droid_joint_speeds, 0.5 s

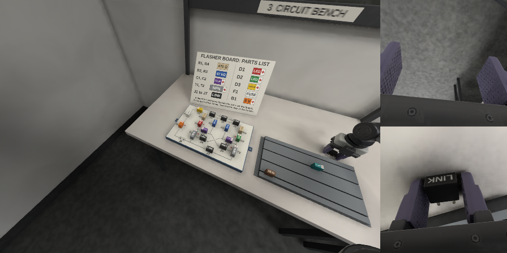R joints 67 110 -95 83 102 -64 -143, 190 -770 -6, 0 0 -100, -92 -39 0, 42. L joints 116 62 -100 85 101 -104 64, 526 452 263, 0 0 -100, 64 -77 0, 94. Torso joints 230. Base. Head -25 52. Camera 228 -32 553, 56 -26 -79, -42 -91 0

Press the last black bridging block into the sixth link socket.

[0.09, 0.10, 0.22, 0.07, -0.07, -0.30, 0.03, 0.42, 0.00, 0.00, 0.00, 0.00, 0.00, 0.01, 0.00, 0.00, 0.003, 0.000, 0.000, 0.000, 0.00, 0.00]
